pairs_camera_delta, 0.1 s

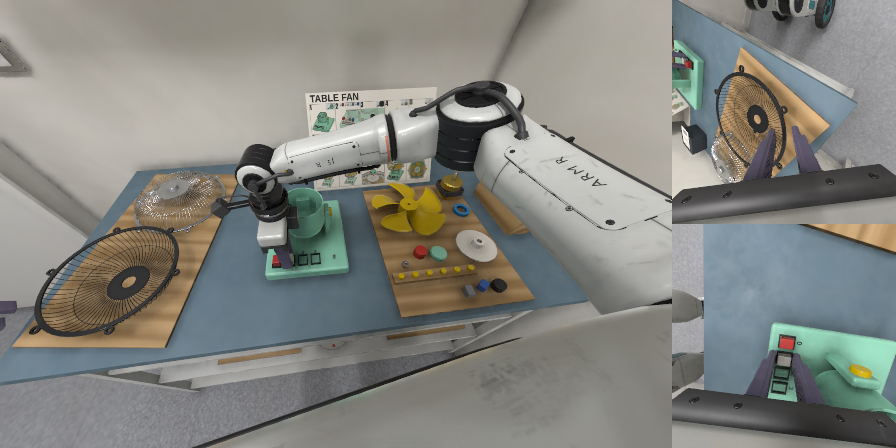R -120 81 551, 0 65 76, -11 -76 64, 31. L -629 172 419, 38 25 89, -59 80 3, 29. Base. Head -15 50. Camera 529, 0 -65 -76

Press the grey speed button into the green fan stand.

R: position x=+26 y=-11 z=-18 rotation rx=+0.1 ry=+0.0 rz=+0.0 grip=+9 | L: position x=+0 y=+0 z=+0 | base forward=+0 left=+0 turn_left=+0.0 | head pan=+0.1 tilt=+0.0
